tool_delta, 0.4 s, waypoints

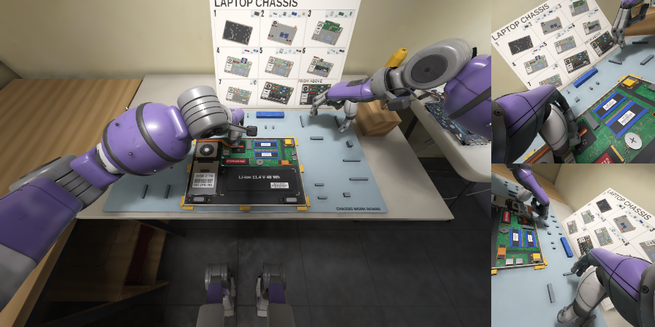R 240 352 349, 0 100 0, -70 0 71, 75, tips 15 1 124, 23 91 126, 6 91 126, -10 40 66. L -21 391 311, 9 100 -1, -18 1 -98, 0, tips 18 -36 106, 19 -54 108, 7 -44 64, -10 -43 56. Base. Head 0 60. Camera 422, 0 87 50, 100 0 0

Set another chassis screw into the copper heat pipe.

R500500500500500500501t500501500i501499500m500500500r500500499 L499500508499500500500t500498499i500502499m499500503r500502503 B500500500 E495497
